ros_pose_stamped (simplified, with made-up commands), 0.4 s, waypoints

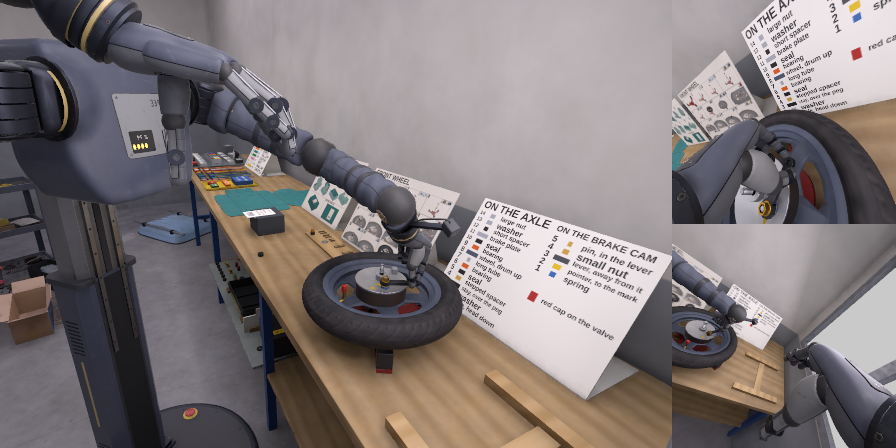R 470 -241 459, 21 15 -97, 79 55 26, 96, tips 15 -11 124, 21 103 125, 4 105 126, -13 105 122, -28 103 103. L 639 176 137, -1 0 -100, -27 -96 0, 6, tips 15 -31 124, 16 -61 126, 6 -43 71, -10 -40 63, -21 -39 57. Base. Camera 694 -568 523, -29 89 -34, 95 32 2
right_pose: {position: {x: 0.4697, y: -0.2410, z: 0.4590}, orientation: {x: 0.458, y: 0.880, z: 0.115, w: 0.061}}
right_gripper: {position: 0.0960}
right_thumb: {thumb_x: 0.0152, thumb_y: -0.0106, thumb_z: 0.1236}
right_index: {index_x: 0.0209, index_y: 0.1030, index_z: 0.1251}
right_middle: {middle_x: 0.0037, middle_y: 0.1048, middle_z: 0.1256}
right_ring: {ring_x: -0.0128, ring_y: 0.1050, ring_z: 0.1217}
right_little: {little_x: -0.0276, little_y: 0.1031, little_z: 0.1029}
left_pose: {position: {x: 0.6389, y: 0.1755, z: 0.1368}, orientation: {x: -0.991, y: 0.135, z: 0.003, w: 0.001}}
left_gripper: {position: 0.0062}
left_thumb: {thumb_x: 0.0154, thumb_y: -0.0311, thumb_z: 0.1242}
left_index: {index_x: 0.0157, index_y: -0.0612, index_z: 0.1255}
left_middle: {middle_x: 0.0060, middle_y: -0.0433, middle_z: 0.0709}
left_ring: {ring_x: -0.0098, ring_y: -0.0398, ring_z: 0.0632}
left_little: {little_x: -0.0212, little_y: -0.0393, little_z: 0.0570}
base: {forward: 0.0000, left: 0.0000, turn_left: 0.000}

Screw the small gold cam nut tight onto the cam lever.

right_pose: {position: {x: 0.4697, y: -0.2408, z: 0.4591}, orientation: {x: 0.458, y: 0.880, z: 0.115, w: 0.061}}
right_thumb: {thumb_x: 0.0152, thumb_y: -0.0109, thumb_z: 0.1232}
right_index: {index_x: 0.0209, index_y: 0.1045, index_z: 0.1250}
right_middle: {middle_x: 0.0045, middle_y: 0.1048, middle_z: 0.1256}
right_ring: {ring_x: -0.0128, ring_y: 0.1058, ring_z: 0.1217}
right_little: {little_x: -0.0274, little_y: 0.1028, little_z: 0.1031}
left_pose: {position: {x: 0.6383, y: 0.1908, z: 0.1359}, orientation: {x: -0.998, y: 0.065, z: 0.003, w: 0.001}}
left_gripper: {position: 0.0000}
left_thumb: {thumb_x: 0.0155, thumb_y: -0.0371, thumb_z: 0.1232}
left_index: {index_x: 0.0163, index_y: -0.0571, index_z: 0.1246}
left_middle: {middle_x: 0.0060, middle_y: -0.0434, middle_z: 0.0670}
left_ring: {ring_x: -0.0099, ring_y: -0.0408, ring_z: 0.0602}
left_little: {little_x: -0.0211, little_y: -0.0406, little_z: 0.0536}
base: {forward: 0.0000, left: 0.0001, turn_left: 0.000}
